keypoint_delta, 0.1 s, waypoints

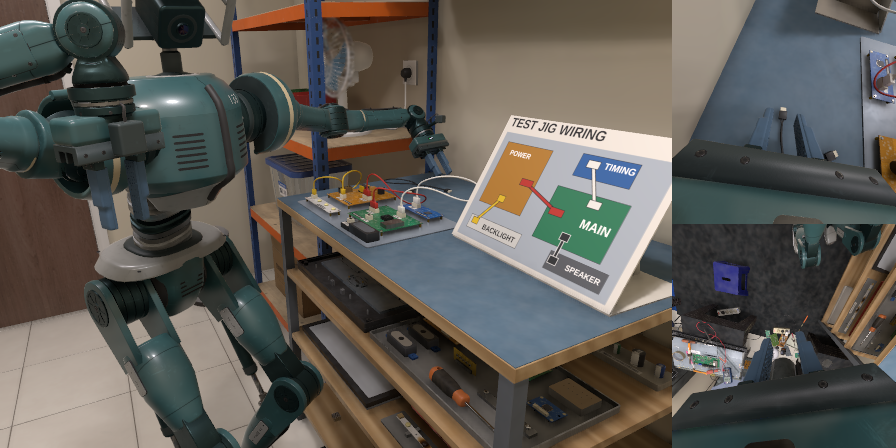R -264 181 575, 0 100 0, 57 0 82, 33. L 310 364 1475, 35 71 -61, -88 3 -47, 30. Base. Camera 424, -1 33 94, 100 4 0

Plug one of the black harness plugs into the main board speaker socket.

R501500502500499496500500496 L494503508505499501502502505 B500500500
